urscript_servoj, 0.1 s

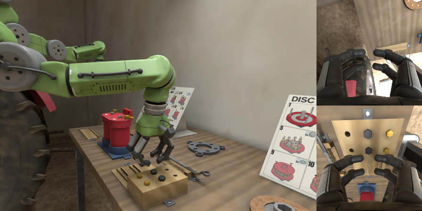R joints 19 -9 39 66 146 122 -60, 458 -291 873, 0 14 -99, -100 0 0, 21, tips 18 -19 131, 18 18 131, -18 19 131, -18 -19 131. L joints 30 15 54 38 51 -136 97, 529 458 1032, 0 0 -100, -24 -97 0, 15, tips 19 15 131, 18 -16 131, -18 -15 131, -18 16 131. Torso joints 834. Base. Camera 195 -734 1109, 54 83 -14, 84 -54 2
servoj([0.3328, -0.1553, 0.6836, 1.1456, 2.5487, 2.1254, -1.0514]) # right
rq_move(213) # right
set_thumb([0.018, -0.019, 0.131]) # right
set_index([0.018, 0.018, 0.131]) # right
set_middle([-0.018, 0.019, 0.131]) # right
set_ring([-0.018, -0.019, 0.131]) # right
servoj([0.5273, 0.2694, 0.9367, 0.6571, 0.8948, -2.3770, 1.6987]) # left
rq_move(225) # left
set_thumb([0.019, 0.015, 0.131]) # left
set_index([0.018, -0.016, 0.131]) # left
set_middle([-0.018, -0.015, 0.131]) # left
set_ring([-0.018, 0.016, 0.131]) # left
set_torso([0.834])
set_base([0.000, 0.000, 0.0000])

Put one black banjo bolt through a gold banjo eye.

servoj([0.3387, -0.1275, 0.6392, 1.1213, 2.5814, 2.0668, -1.0286]) # right
rq_move(212) # right
servoj([0.5269, 0.2704, 0.9355, 0.6566, 0.8941, -2.3763, 1.6986]) # left
rq_move(224) # left
set_thumb([0.019, 0.016, 0.131]) # left
set_base([0.000, 0.000, -0.0005])
